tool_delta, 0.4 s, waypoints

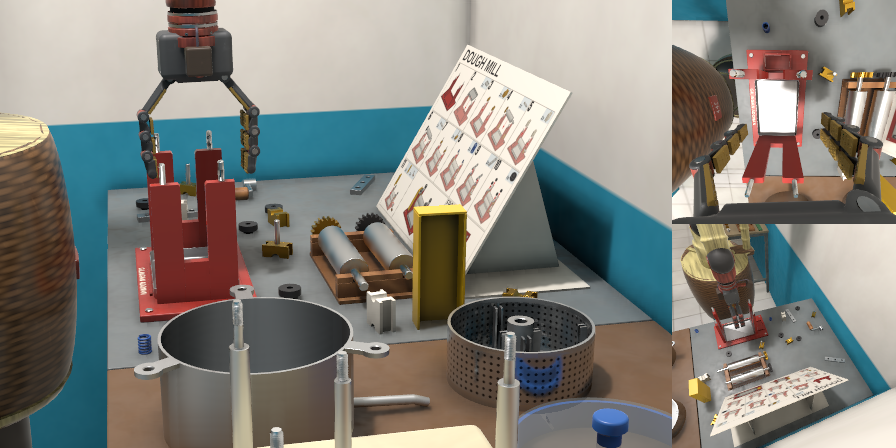R -182 363 1404, 1 100 -1, 97 0 25, 113. Camera 523, 0 30 95, 100 1 0

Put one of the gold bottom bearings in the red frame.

R561541433500501493443
